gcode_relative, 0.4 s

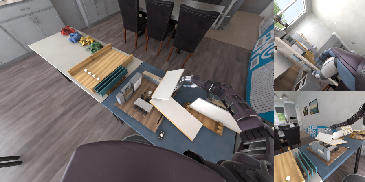R 533 -232 188, 31 59 -75, 32 68 66, 26, tips 12 20 105, 20 59 105, 6 59 106, -8 34 56, -18 33 50. Base. Head 10 58. Camera 119 9 673, 52 9 -85, 17 -98 0

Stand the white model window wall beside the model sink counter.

G91 G1 X3.2 Y10.8 Z-6.2 A2.5 B-1.5 C3.7 S26.5
